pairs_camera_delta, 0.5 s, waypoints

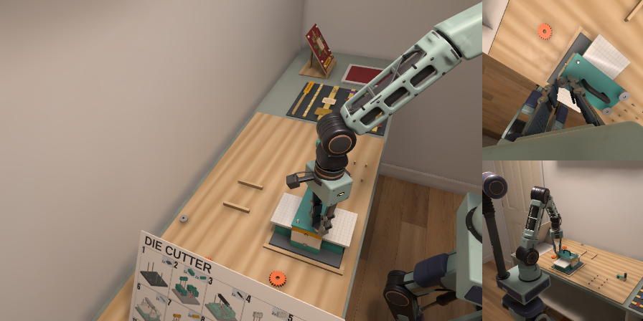R 198 160 857, 4 76 65, -43 -58 70, 23. Base. Camera 1657, -4 -76 -65

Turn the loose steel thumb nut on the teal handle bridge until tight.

position x=+0 y=+1 z=+1 grip=+10 | base forward=+0 left=+0 turn_left=+0.0
